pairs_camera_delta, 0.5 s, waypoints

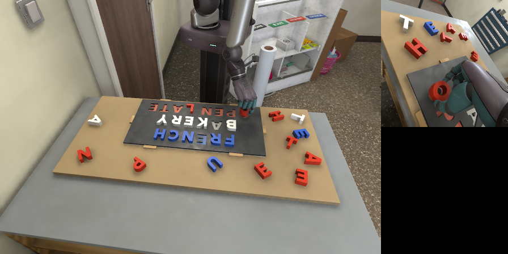R 233 -76 947, 2 70 71, 47 62 -62, 28, tips 15 16 124, 15 73 126, 6 44 63, -10 42 56, -22 41 51. Base. Camera 682, -2 -70 -71

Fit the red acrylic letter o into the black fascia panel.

position x=+0 y=+7 z=+7 grip=-14 thumb thumb_x=+1 thumb_y=+14 thumb_z=-2 index index_x=+2 index_y=-13 index_z=-3 middle middle_x=+0 middle_y=+0 middle_z=+0 ring ring_x=+0 ring_y=+0 ring_z=+0 little little_x=+1 little_y=-1 little_z=+0 | base forward=+0 left=+1 turn_left=+0.0
